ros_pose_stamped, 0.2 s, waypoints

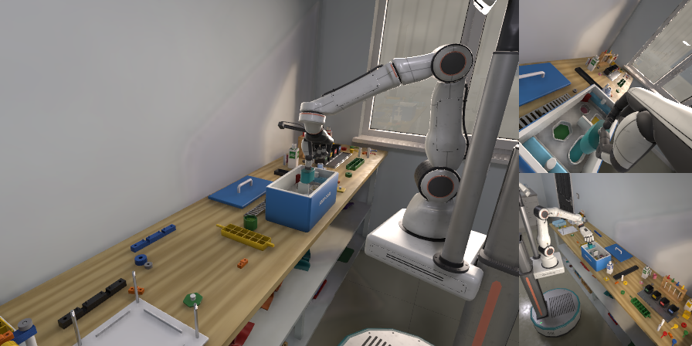R 509 63 232, 4 -6 -100, 42 -90 7, 0, tips 24 52 155, 26 79 157, 9 64 89, -14 61 79, -31 60 72. Base. Camera -205 1085 666, 65 -67 -35, -71 -70 2
pose: {position: {x: 0.5093, y: 0.0626, z: 0.2316}, orientation: {x: 0.976, y: 0.216, z: 0.010, w: 0.035}}
gripper: {position: 0.0000}
thumb: {thumb_x: 0.0244, thumb_y: 0.0524, thumb_z: 0.1550}
index: {index_x: 0.0258, index_y: 0.0794, index_z: 0.1569}
middle: {middle_x: 0.0091, middle_y: 0.0639, middle_z: 0.0891}
ring: {ring_x: -0.0143, ring_y: 0.0613, ring_z: 0.0795}
little: {little_x: -0.0314, little_y: 0.0597, little_z: 0.0721}
base: {forward: 0.0000, left: 0.0000, turn_left: 0.000}

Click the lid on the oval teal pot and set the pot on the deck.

pose: {position: {x: 0.5058, y: 0.0624, z: 0.2081}, orientation: {x: 0.976, y: 0.216, z: 0.010, w: 0.035}}
thumb: {thumb_x: 0.0245, thumb_y: 0.0604, thumb_z: 0.1510}
index: {index_x: 0.0272, index_y: 0.0714, index_z: 0.1528}
ring: {ring_x: -0.0146, ring_y: 0.0615, ring_z: 0.0791}
little: {little_x: -0.0312, little_y: 0.0598, little_z: 0.0724}
base: {forward: 0.0000, left: 0.0005, turn_left: 0.000}
